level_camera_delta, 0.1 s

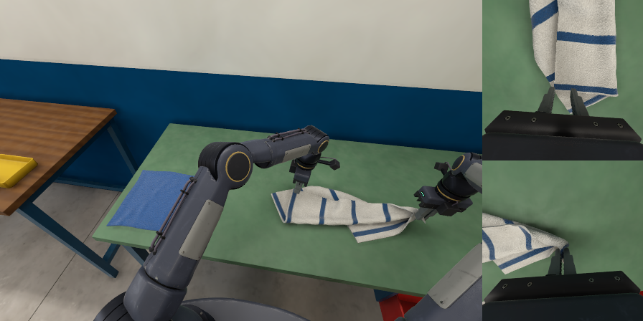R 578 608 350, 0 100 0, 99 0 -17, 4. L 211 624 482, 0 100 0, -37 0 -93, 31. Base. Camera 1501, 0 71 70, 100 0 0

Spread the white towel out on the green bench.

R495503502500500500496 L498521496500501499500
